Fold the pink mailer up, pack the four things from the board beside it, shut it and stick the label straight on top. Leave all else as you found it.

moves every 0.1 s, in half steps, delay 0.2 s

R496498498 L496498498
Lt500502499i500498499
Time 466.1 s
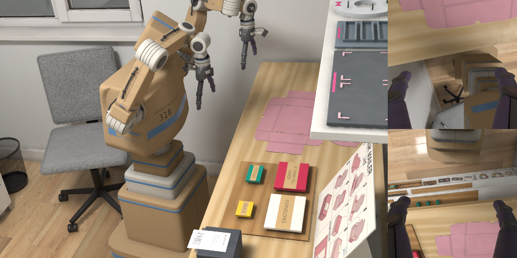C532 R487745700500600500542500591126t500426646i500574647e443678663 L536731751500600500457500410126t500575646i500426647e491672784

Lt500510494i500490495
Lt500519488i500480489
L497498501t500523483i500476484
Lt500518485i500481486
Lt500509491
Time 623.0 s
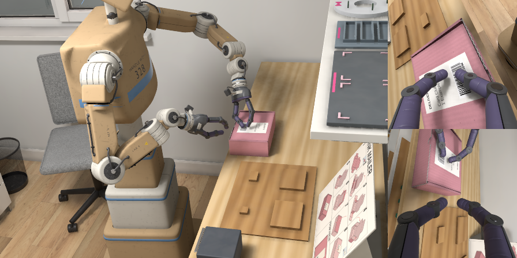C532 R500750644577551537560421484014t500484646i500515647e404737580 L523766676503575434427547550010t500512644i500485647e492693765

L501426507
L500442513t500500499
L499466511t500499500
Lt500499500
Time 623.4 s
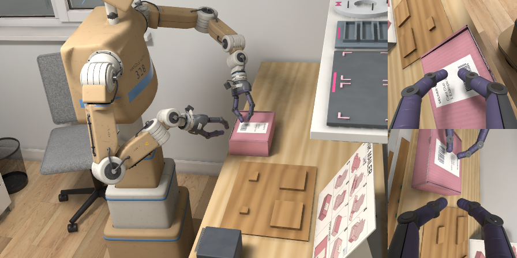C532 R500750644577551537560421484014t500484646i500515647e405737580 L523757677503575434427547550015t500517647i500485647e493687768

hold
hold
Rt500495500i500505500 L508492548t500505500i500494500
Rt500483500i500517500 L517486597t500517500i500483500
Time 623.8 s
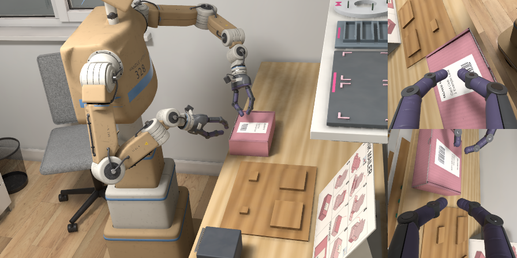C532 R500750644577551537560421484014t500484646i500515647e404737580 L524753678503575434427547550014t500516646i500485647e493685769

Rt500474500i500528500 L521482626t500526500i500472500
Rt500467500i500536500 L521482621t500533500i500464500
Rt500473499i500529499 L521484617t500527499i500471499
L523486613i500482499e474474550
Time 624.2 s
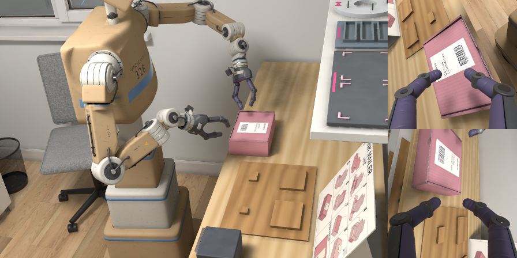C532 R500750644577551537560421484044t500469647i500529647e404737580 L526752694503575434427547550044t500531647i500471647e489683781

L517488597
L514488578
L506492543
hold
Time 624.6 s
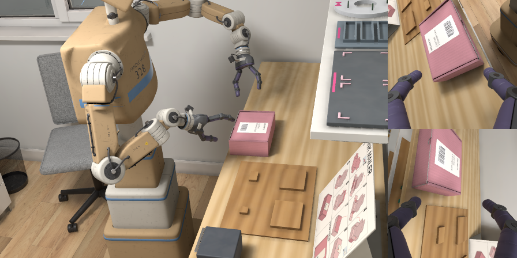C532 R500750644577551537560421484098t500442646i500557647e405737580 L531749717503575434427547550098t500558646i500443647e483679792

hold
hold
hold
hold
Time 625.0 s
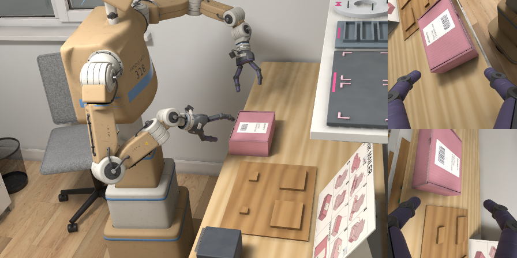C532 R500750645577551537560421484099t500442646i500557646e405737580 L532748723503575434427547550100t500558646i500442647e482678794

R496498498 L497496496
hold
hold
hold
hold
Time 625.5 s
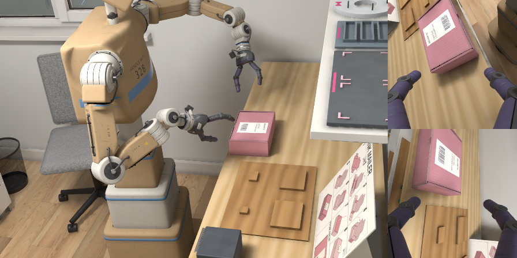C532 R500750644577551537560421484099t500442646i500557646e404737580 L532748723503575434427546550100t500558646i500442647e482678794

hold
hold
hold
hold
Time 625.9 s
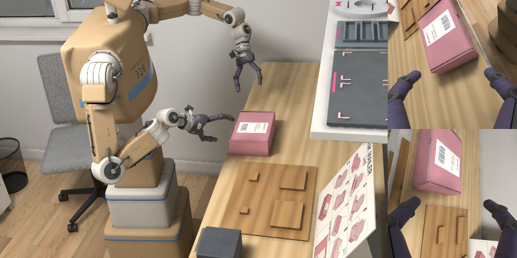C532 R500750644577551537560421484099t500442646i500557646e404737580 L532748723503575434427546550100t500558646i500442647e482678794

hold
hold
hold
hold
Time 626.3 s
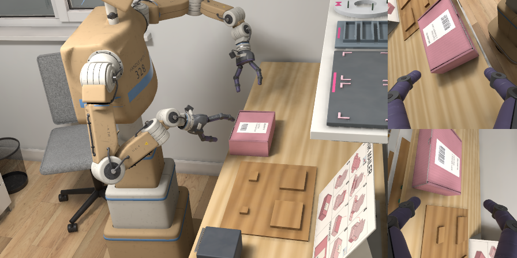C532 R500750644577551537560421484099t500442646i500557646e404737580 L532748723503575434427546550100t500558646i500442647e482678794

done
